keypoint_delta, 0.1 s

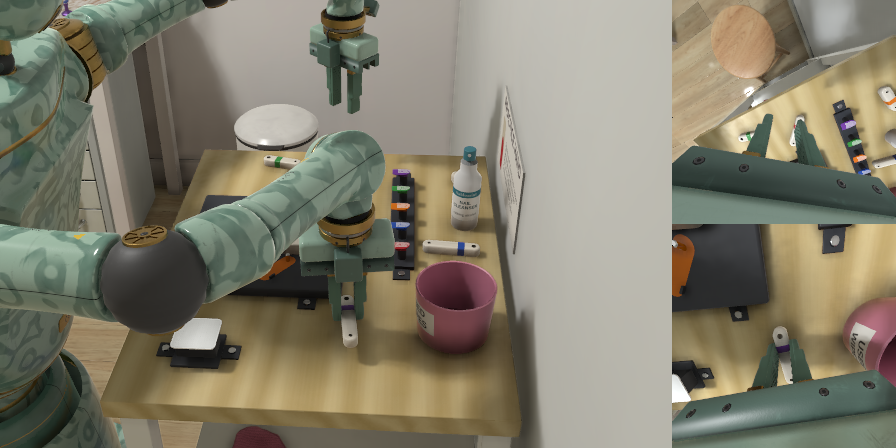R 4 689 813, 1 100 1, 100 -1 6, 17. L 4 619 1256, 0 100 1, 71 1 -71, 32. Base. Camera 725, -1 57 82, 100 2 0

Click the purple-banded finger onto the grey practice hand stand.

R482472522505499506492500493 L500500500500500500500500500 B500500500
